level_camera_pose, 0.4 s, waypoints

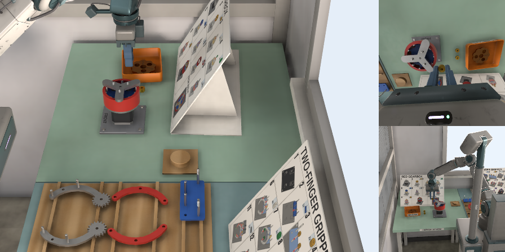R -164 949 1416, 1 100 0, -2 0 100, 17. Base. Camera 1104, 0 64 77, 100 0 0
R459737604501600500498500600017 B500500500

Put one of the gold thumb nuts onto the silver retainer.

R452735596501600500424500565010
